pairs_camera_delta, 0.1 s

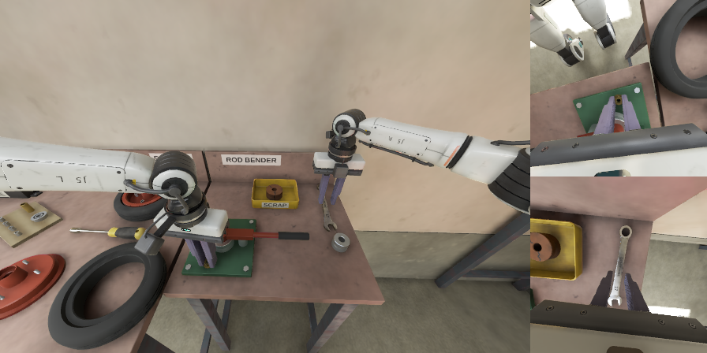R 206 77 589, 0 80 60, 100 5 -7, 29. L -141 205 434, 0 80 60, -99 -9 12, 16. Base. Camera 454, 0 -80 -60

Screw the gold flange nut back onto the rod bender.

R: position x=+0 y=+0 z=+0 | L: position x=+1 y=-22 z=-12 rotation rx=+0.1 ry=-3.6 rz=-2.8 grip=-16 | base forward=+0 left=+0 turn_left=+0.0
